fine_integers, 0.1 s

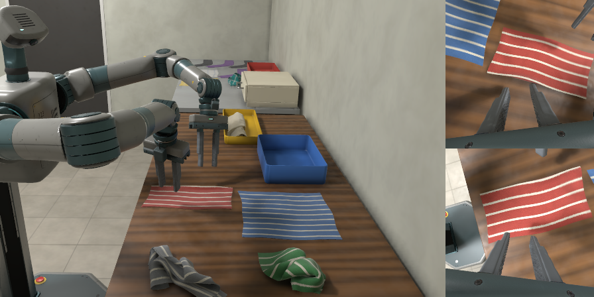R 516 -104 87, 1 26 -97, 91 -40 -9, 40. L 629 70 83, -1 -36 -93, -92 -36 15, 40. Base. Camera 654 -1266 676, 2 93 -37, 100 -1 2
51605,-10381,8662,-24550,-15856,-2261,4022,62884,6980,8311,23490,-15540,2816,4026,0,0,0

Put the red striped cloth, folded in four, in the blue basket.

53927,-10752,8153,-22684,-17919,-2947,4022,60634,5510,7918,22107,-17795,3154,4026,1,20,-2
